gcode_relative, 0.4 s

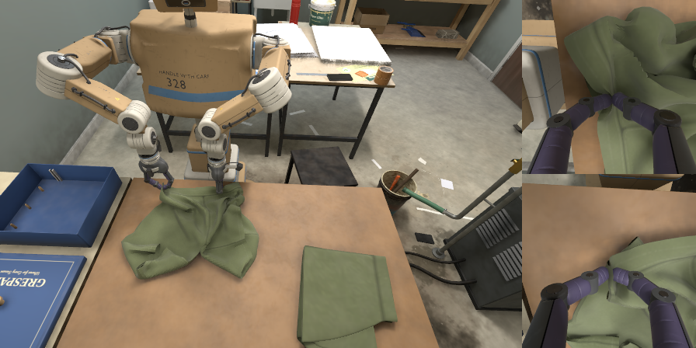R 358 -112 871, 0 1 -100, 0 100 1, 0, tips 0 -7 143, 0 9 143. L 329 97 837, 0 0 -100, 100 7 0, 0, tips 0 11 144, 0 -4 142. Base. Camera 936 232 1630, -66 2 -75, -2 100 4

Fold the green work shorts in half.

T1 G91 G1 X3.8 Y-25.7 Z-7.8
T2 G91 G1 X4.0 Y-25.6 Z-3.9
